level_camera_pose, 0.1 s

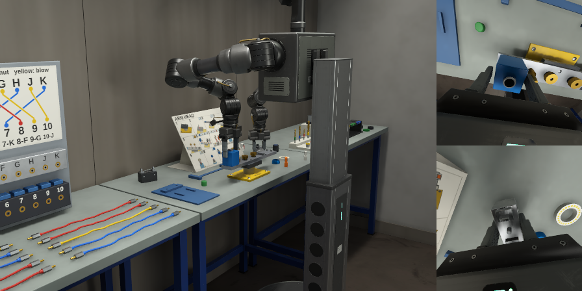R 213 572 2375, 0 100 0, 98 0 20, 40. L 50 475 1963, 0 100 0, 62 0 79, 68. Base. Camera 613, 0 22 98, 100 1 0
R553643844500600500598500520040 L512619741500600500562500579068 B500500500

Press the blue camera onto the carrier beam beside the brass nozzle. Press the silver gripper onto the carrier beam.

R554632840500600500596500526030 L511610741500600500560500580068
